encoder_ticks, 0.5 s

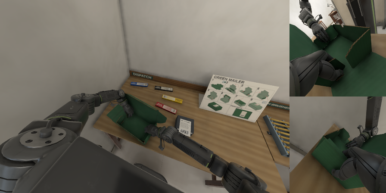R joints 35 19 -84 88 45 -34 -16, 360 93 31, 9 10 -99, 12 99 11, 27, tips 13 28 103, 17 68 105, 4 67 105, -10 66 102, -23 64 91. L joints 47 44 -80 49 118 -71 -116, 434 313 17, -8 1 -100, 26 96 -2, 0, tips 15 -34 104, 17 -44 106, 7 -42 104, -10 -38 100, -23 -39 92. Torso joints 865. Base. Head 24 49. Camera 120 30 731, 60 26 -76, 40 -92 0
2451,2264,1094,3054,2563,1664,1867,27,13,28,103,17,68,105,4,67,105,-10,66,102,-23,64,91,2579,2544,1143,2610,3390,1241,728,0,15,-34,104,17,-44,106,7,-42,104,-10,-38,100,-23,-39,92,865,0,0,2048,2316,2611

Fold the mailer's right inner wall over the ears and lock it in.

2333,2260,1158,3114,2206,1629,1960,15,14,32,102,17,62,105,3,64,105,-11,64,102,-23,64,91,2578,2519,1138,2566,3391,1225,722,0,19,-70,80,16,-22,93,4,-33,99,-9,-36,100,-23,-39,92,864,0,0,2048,2316,2611
